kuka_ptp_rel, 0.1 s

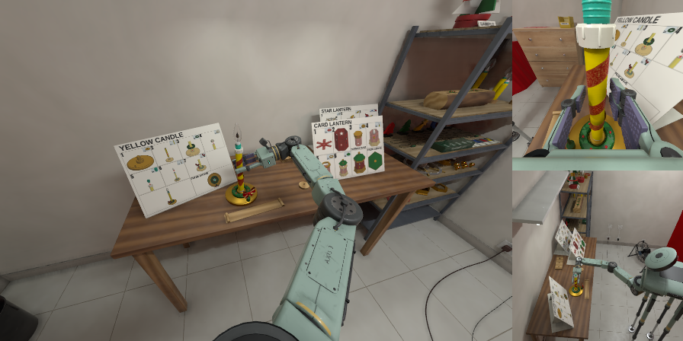R joints 40 86 -84 53 -22 92 -88, 824 70 939, -24 94 -26, 97 25 0, 40. Torso joints 599. Base. Camera 243 0 1344, 81 0 -59, 0 -100 0

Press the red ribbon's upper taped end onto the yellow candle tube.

PTP_REL {A1 -0.16, A2 0.50, A3 -1.02, A4 0.29, A5 -1.93, A6 -0.42, A7 -0.38}
GRIP(39.5)
